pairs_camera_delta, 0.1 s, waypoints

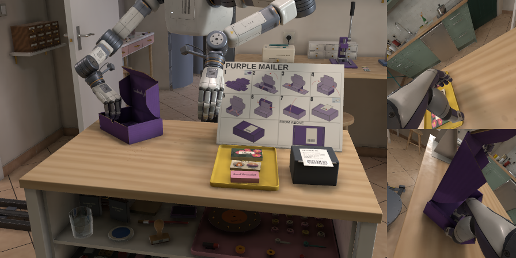R -308 -49 1600, 8 90 42, 77 21 -60, 4, tips 16 30 124, 19 51 126, 4 49 124, -12 46 121, -27 49 109. L 32 -59 1287, -9 93 36, 11 -35 93, 82, tips 15 2 125, 21 -96 125, 4 -95 125, -12 -96 122, -28 -97 106. Base. Camera 541, -1 -94 -34

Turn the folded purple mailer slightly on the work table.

R: position x=-1 y=+1 z=+1 grip=-4 thumb thumb_x=+0 thumb_y=-1 thumb_z=+0 index index_x=-1 index_y=+1 index_z=+0 middle middle_x=+0 middle_y=+1 middle_z=+0 ring ring_x=+0 ring_y=+1 ring_z=+0 little little_x=+0 little_y=+1 little_z=+0 | L: grip=-1 thumb thumb_x=+0 thumb_y=+0 thumb_z=+0 index index_x=+0 index_y=+1 index_z=+0 middle middle_x=+0 middle_y=+0 middle_z=+0 ring ring_x=+0 ring_y=+0 ring_z=+0 little little_x=+0 little_y=+0 little_z=+0 | base forward=+0 left=+0 turn_left=+0.0
